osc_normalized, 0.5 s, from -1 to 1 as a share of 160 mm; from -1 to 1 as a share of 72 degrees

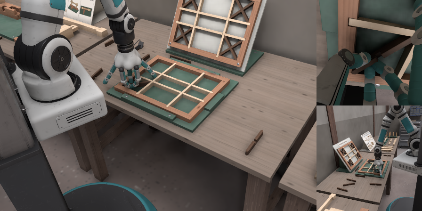R 348 172 33, -2 -1 -100, -36 -93 2, 5, tips 0 -9 145, 94 -31 144, 6 10 146, -6 10 146, -100 -32 140. Base. Camera -15 -822 769, 33 70 -63, 87 -48 -8

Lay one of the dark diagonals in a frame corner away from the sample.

[0.000, 0.000, 0.000, 0.000, 0.000, 0.000, 0.90, 0.000, -0.126, 0.083, 0.000, 0.000, 0.000, 0.055, 0.102, 0.069, -0.059, 0.115, 0.077, 0.000, 0.000, 0.000, 0.000, 0.000, 0.000]
